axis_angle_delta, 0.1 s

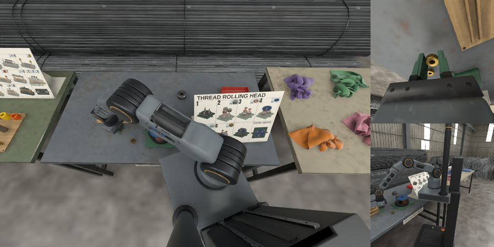R 455 372 50, -1 -1 -100, 74 -68 0, 25. Base. Head -20 63. Camera 0 146 800, 43 -16 -89, -34 -94 0

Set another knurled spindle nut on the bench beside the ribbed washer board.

position: 0.4 0.7 -2.5; rotation: 0.10 -0.04 -0.99 4.5; gripper: 0.0
base: 0.0 0.0 0.0
head: 0.1 -0.2
